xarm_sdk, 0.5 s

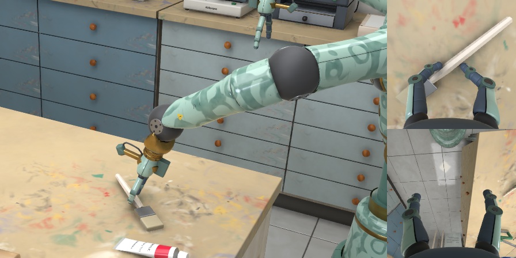R 357 27 1144, 0 0 -100, 0 100 0, 83, tips 0 -50 96, 0 49 97. L 478 387 897, 32 4 -95, 14 -99 1, 24, tips 0 18 97, 0 -18 97. Camera 36 1259 1482, 32 -85 -41, -92 -38 7
right.set_servo_cartesian([357.0, 26.7, 1143.6, -179.9, -0.1, -179.9])
right.set_gripper_position(850)
right.move_thumb(0.0, -49.5, 96.4)
right.move_index(0.0, 49.0, 96.9)
left.set_servo_cartesian([477.6, 387.3, 896.6, 179.6, -18.6, 7.9])
left.set_gripper_position(250)
left.move_thumb(0.0, 17.5, 96.5)
left.move_index(0.0, -17.8, 96.7)

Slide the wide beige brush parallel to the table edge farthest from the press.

right.set_servo_cartesian([357.1, 27.2, 1143.0, -179.9, 0.0, -179.9])
left.set_servo_cartesian([481.8, 317.6, 896.1, 179.8, -10.0, 26.1])
left.set_gripper_position(243)
left.move_thumb(0.0, 17.7, 96.6)
left.move_index(0.0, -17.2, 97.4)
